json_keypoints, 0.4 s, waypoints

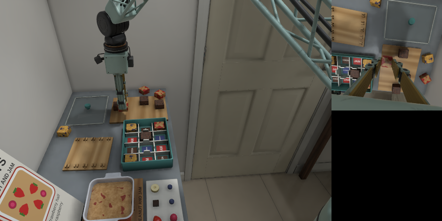R 646 -674 107, 1 -2 -100, -2 -100 2, 42. Camera 534 184 677, -7 -80 -59, -100 9 0
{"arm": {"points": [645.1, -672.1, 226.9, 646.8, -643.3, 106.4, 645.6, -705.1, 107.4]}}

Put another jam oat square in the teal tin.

{"arm": {"points": [610.6, -521.5, 223.1, 610.0, -491.7, 103.1, 610.9, -551.7, 103.2]}}
